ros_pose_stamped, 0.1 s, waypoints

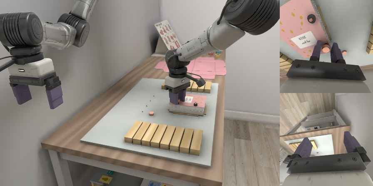R 580 -222 1006, 0 0 -100, 0 -100 0, 94. L 160 52 841, 0 1 -100, 84 -54 0, 30. Base. Camera 949 199 1224, -85 -34 -40, -34 94 -6
right_pose: {position: {x: 0.5802, y: -0.2224, z: 1.0057}, orientation: {x: 1.000, y: 0.000, z: 0.000, w: 0.000}}
right_gripper: {position: 0.0940}
left_pose: {position: {x: 0.1596, y: 0.0516, z: 0.8412}, orientation: {x: -0.876, y: -0.482, z: -0.003, w: 0.002}}
left_gripper: {position: 0.0300}
base: {forward: 0.0000, left: 0.0000, turn_left: 0.000}

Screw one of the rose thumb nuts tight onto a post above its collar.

right_pose: {position: {x: 0.5799, y: -0.2222, z: 1.0053}, orientation: {x: 1.000, y: 0.000, z: 0.000, w: 0.000}}
left_pose: {position: {x: 0.1590, y: 0.0525, z: 0.8411}, orientation: {x: -0.816, y: -0.578, z: -0.002, w: 0.002}}
base: {forward: 0.0007, left: 0.0000, turn_left: 0.000}
